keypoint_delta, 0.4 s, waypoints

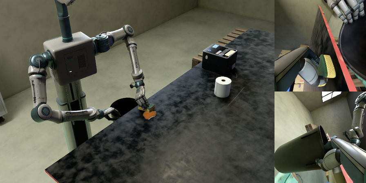R -208 1287 1588, 58 82 5, 40 -33 85, 0, tips 16 41 121, 21 60 122, 5 52 122, -12 55 119, -28 64 107. L -3 1189 1583, 49 81 -33, 40 13 91, 35, tips 12 -14 123, 21 -65 123, 4 -65 124, -12 -55 120, -28 -57 107. Camera 1990, -3 56 83, 100 5 0

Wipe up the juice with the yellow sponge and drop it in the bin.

R500499500500499501500499501t501530483i500495499m500485490r501491496 L511501492493498486505502514t502489499i500505499m499505498r500500500l500500500
